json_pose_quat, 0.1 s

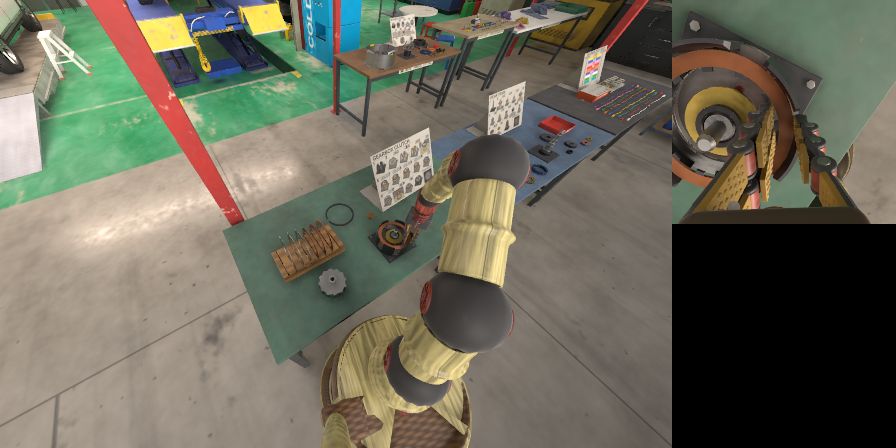R 477 -292 82, 0 1 -100, -70 -72 0, 18. Base. Camera 48 168 931, 57 -16 -81, -27 -96 0
{"arm": {"position": [0.477, -0.292, 0.082], "rotation": [0.003, -0.926, 0.377, 0.002], "gripper": 0.018}, "base": [0.000, 0.000, 0.000]}

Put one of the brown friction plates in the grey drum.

{"arm": {"position": [0.477, -0.292, 0.063], "rotation": [0.000, -0.926, 0.377, 0.002], "gripper": 0.000}}
